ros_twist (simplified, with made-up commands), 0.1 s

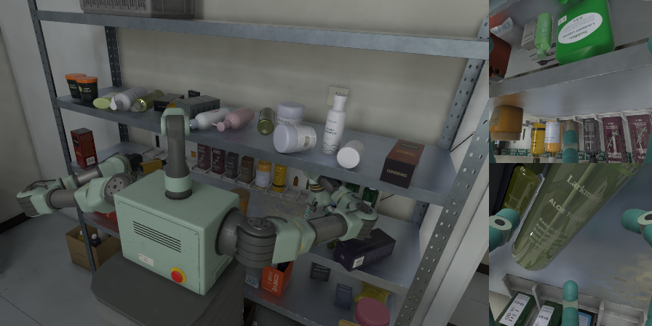R 553 -305 1040, 6 -31 -95, 52 82 -23, 102, tips 0 -59 147, 51 30 147, -51 29 147. L 326 395 1026, 46 -25 -85, 2 96 -27, 142, tips 0 82 147, 71 -41 147, -71 -41 147. Base. Camera -490 -422 1766, 81 38 -44, 45 -89 5

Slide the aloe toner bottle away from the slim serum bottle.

right_twist: {linear: {x: -0.004, y: 0.003, z: -0.001}, angular: {x: 0.00, y: 0.00, z: 0.00}}
right_gripper: {position: 0.102}
right_thumb: {thumb_x: 0.000, thumb_y: 0.000, thumb_z: 0.000}
right_index: {index_x: 0.000, index_y: 0.000, index_z: 0.000}
right_middle: {middle_x: 0.000, middle_y: 0.000, middle_z: 0.000}
left_twist: {linear: {x: 0.000, y: -0.003, z: 0.001}, angular: {x: 0.00, y: 0.00, z: 0.00}}
left_gripper: {position: 0.142}
left_thumb: {thumb_x: 0.000, thumb_y: 0.000, thumb_z: 0.000}
left_index: {index_x: 0.000, index_y: 0.000, index_z: 0.000}
left_middle: {middle_x: 0.000, middle_y: 0.000, middle_z: 0.000}
cmd_vel: {linear: {x: 0.000, y: 0.000}, angular: {z: 0.00}}
